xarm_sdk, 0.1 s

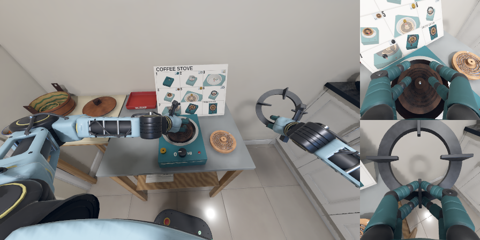R 579 -320 149, 81 -14 -58, -17 -99 0, 0, tips 19 -7 131, 19 7 130, -19 8 130, -19 -7 130. L 498 107 134, 74 -25 -62, -32 -95 0, 36, tips 18 26 131, 19 -26 131, -19 -26 131, -19 26 131. Base. Head 14 48. Camera 130 18 560, 65 16 -74, 24 -97 0
right.set_servo_cartesian([579.2, -320.3, 149.0, 179.9, -54.8, -9.4])
right.set_gripper_position(0)
right.move_thumb(18.7, -7.5, 130.7)
right.move_index(18.6, 7.4, 130.1)
right.move_middle(-18.6, 7.8, 130.0)
right.move_ring(-18.6, -6.9, 130.1)
left.set_servo_cartesian([497.6, 106.7, 134.3, -179.8, -51.6, -18.8])
left.set_gripper_position(273)
left.move_thumb(18.3, 25.9, 130.8)
left.move_index(18.6, -26.2, 130.9)
left.move_middle(-18.6, -26.0, 131.1)
left.move_ring(-18.6, 25.7, 131.3)
base.move(0.0, 0.0, 0.0)
head.move(14.0, 48.0)

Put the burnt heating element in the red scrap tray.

right.set_servo_cartesian([579.0, -320.3, 149.9, 179.9, -55.2, -9.5])
right.set_gripper_position(3)
right.move_thumb(19.1, 21.6, 111.7)
right.move_index(18.6, -36.2, 83.4)
right.move_middle(-18.6, -35.1, 89.1)
right.move_ring(-18.6, 35.6, 89.8)
left.set_servo_cartesian([498.1, 106.7, 133.7, -179.9, -51.9, -18.8])
left.set_gripper_position(274)
left.move_thumb(18.3, 25.7, 130.8)
left.move_index(18.6, -26.0, 130.9)
left.move_middle(-18.6, -26.1, 131.1)
left.move_ring(-18.6, 25.8, 131.3)
